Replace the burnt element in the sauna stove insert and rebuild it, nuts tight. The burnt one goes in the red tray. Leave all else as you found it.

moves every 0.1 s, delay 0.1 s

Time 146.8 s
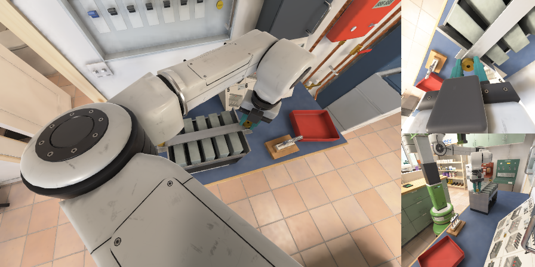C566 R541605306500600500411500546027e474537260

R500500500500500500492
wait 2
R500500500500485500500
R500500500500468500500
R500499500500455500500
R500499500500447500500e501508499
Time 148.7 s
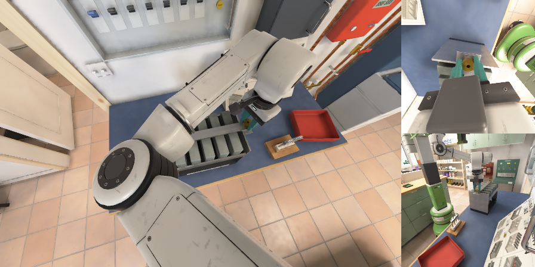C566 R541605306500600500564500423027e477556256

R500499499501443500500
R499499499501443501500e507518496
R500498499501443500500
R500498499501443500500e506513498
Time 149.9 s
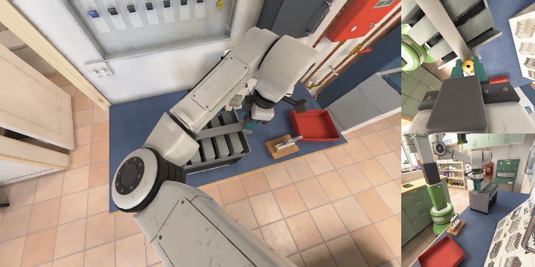C566 R541603306499600500506500600027e479560255

R500500500499491499500
R500499499500497500500
hold
R500499500
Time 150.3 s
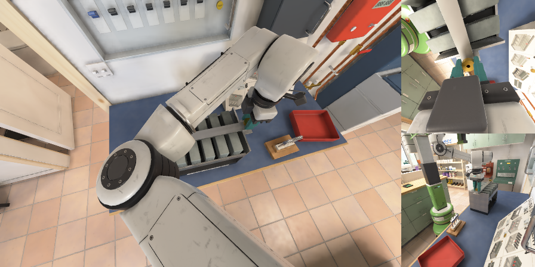C566 R541604306500600499489501599027e477556256

hold
hold
R500496500
R498492499501501500500e496493499
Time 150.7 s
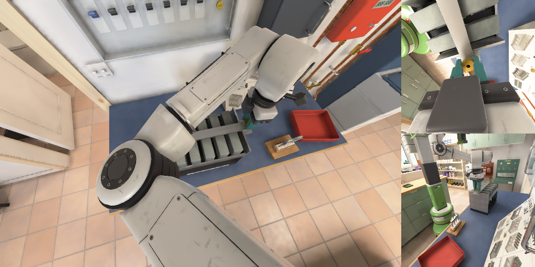C566 R541603306500600499490501599027e477556256

R486490493501506500500e487490488
R470490485500512500500e479489474
R458491480499517500500
R452494478499519500500
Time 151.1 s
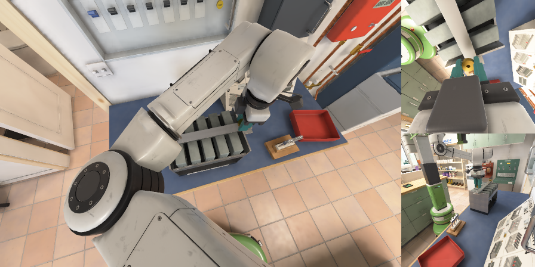C566 R532599302500600501502499600027e472552251

R450497476499520500500
R450498476499520500500e479489449
R450498476500520500500e483487449
R450499476500520500500e487488449
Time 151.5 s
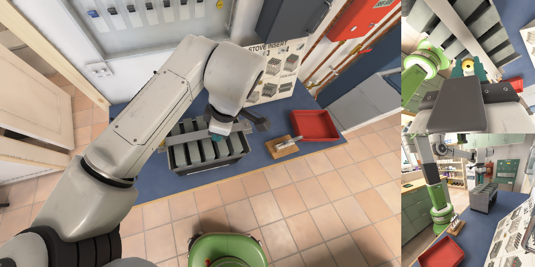C566 R511598292500600500531500595027e462548229

R450499476499520500500
R449499477499520500500
R449500477500520500500
R450501476500520500500e499489457
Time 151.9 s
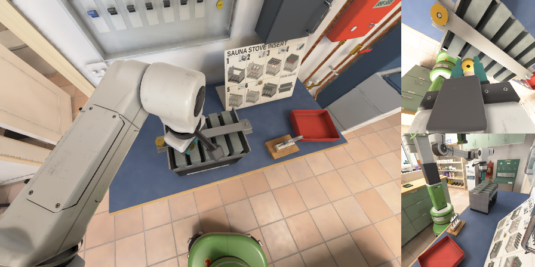C566 R489598281501600500558500582027e458544208

R451506476500520501500
R452512478500520501500
R456521480500520500500
R460530481499520500500
